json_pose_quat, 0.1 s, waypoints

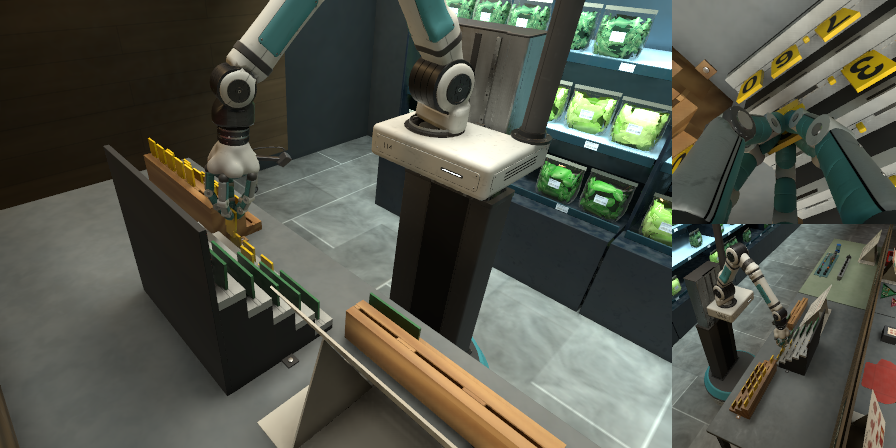R 553 -126 156, 10 -1 -99, 99 -1 10, 13, tips 0 -10 146, 10 -2 149, 9 15 147, -8 14 147, -10 -3 148. Base. Camera 925 573 627, -58 -61 -55, -74 68 3
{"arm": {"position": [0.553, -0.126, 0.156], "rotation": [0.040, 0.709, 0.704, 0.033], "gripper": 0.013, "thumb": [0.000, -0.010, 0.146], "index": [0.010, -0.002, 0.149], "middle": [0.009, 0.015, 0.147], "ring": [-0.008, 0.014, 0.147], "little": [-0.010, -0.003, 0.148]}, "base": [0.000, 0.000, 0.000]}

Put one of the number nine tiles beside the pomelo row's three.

{"arm": {"position": [0.570, -0.104, 0.136], "rotation": [0.040, 0.708, 0.704, 0.037], "gripper": 0.000, "thumb": [0.000, -0.006, 0.145], "index": [0.005, 0.003, 0.145], "middle": [0.008, 0.010, 0.145], "ring": [-0.007, 0.009, 0.145], "little": [-0.006, 0.001, 0.145]}}
